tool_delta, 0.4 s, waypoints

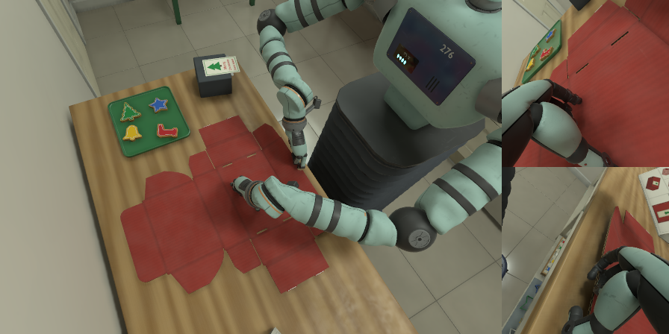R 167 738 447, -3 99 14, 22 14 -97, 25, tips 13 13 90, 14 66 91, 5 37 62. L 19 750 320, 0 100 -1, 70 -1 -71, 62, tips 13 11 103, 13 -91 103, 5 -36 62. Base. Camera 759, 4 87 48, 100 -5 0

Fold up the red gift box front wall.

R481500472500500500499t500500500i499500500m500499500 L501503514501501499485t507487503i501501500m500500500
